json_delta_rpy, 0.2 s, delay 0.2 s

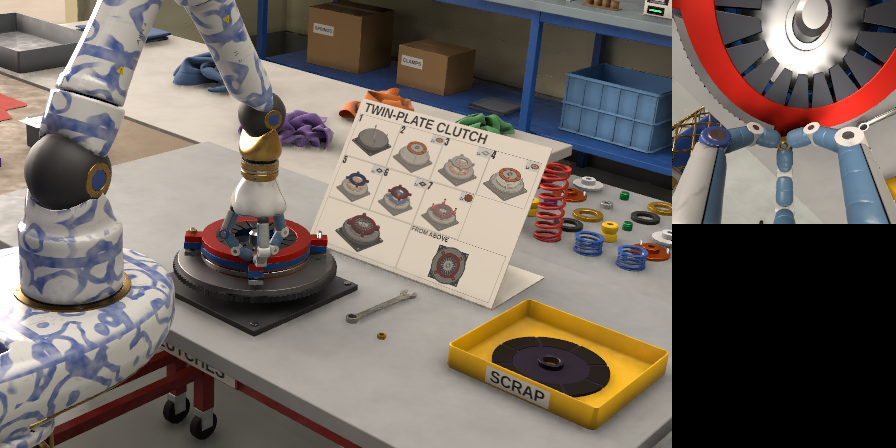R 413 -8 101, -1 0 -100, 44 -90 -1, 9, tips 0 -13 131, 10 6 132, -10 7 132. Base. Camera -734 -1134 822, 71 60 -37, 66 -75 6

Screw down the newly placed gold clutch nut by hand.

{"arm": {"position": {"x": 0.8, "y": 0.6, "z": 0.0}, "rotation": {"roll": -0.2, "pitch": 0.0, "yaw": -26.1}, "grip": 0.00}}
